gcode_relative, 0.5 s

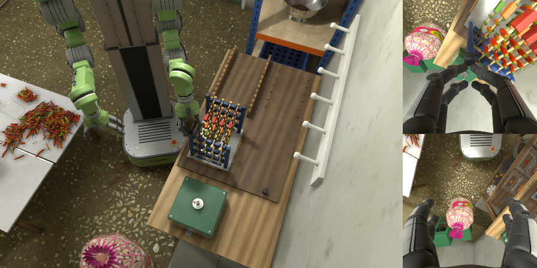R 441 -127 256, 0 0 -100, 0 100 0, 126, tips 18 -74 147, 18 74 147, -18 74 147, -18 -74 147. L 514 226 285, 42 4 -91, -9 100 0, 4, tips 18 8 147, 18 -12 147, -18 -11 147, -18 11 147. Base. Camera 1084 187 1373, -45 6 -89, 15 99 -1

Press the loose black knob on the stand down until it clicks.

T1 G91 G1 X-0.3 Y-0.4 Z0.1
T2 G91 G1 X-0.1 Y-0.6 Z-9.4 A0.0 B0.0 C0.0 S0.5
T2 M100 (thumb) 0.0 -8.6 -3.5
T2 M100 (index) 0.0 12.1 -4.3
T2 M100 (middle) 0.0 11.6 -4.6
T2 M100 (ring) 0.0 -10.6 -3.6
